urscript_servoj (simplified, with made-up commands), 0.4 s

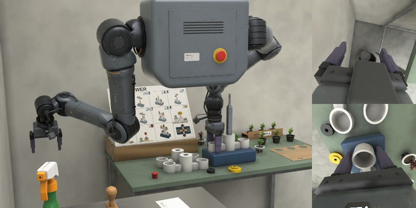R joints 80 47 -122 98 -52 -12 -132, 413 -291 81, 0 0 -100, 100 2 0, 65. L joints 15 -11 38 104 55 -88 -95, 448 460 151, 43 0 -90, 0 -100 0, 94. Torso joints 559. Base. Camera -1228 534 624, 93 -31 -18, -32 -95 -2
right: servoj([1.3985, 0.8181, -2.1233, 1.7162, -0.9114, -0.2032, -2.2992])
right: rq_move(80)
left: servoj([0.2598, -0.1861, 0.6690, 1.8159, 0.9675, -1.5372, -1.6562])
left: rq_move(0)
set_torso([0.559])
set_base([0.000, 0.000, 0.0000])

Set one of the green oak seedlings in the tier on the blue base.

right: servoj([1.4340, 0.8408, -2.1134, 1.7577, -0.9496, -0.1982, -2.2811])
right: rq_move(75)
left: servoj([0.2606, -0.1882, 0.6697, 1.8151, 0.9671, -1.5354, -1.6566])
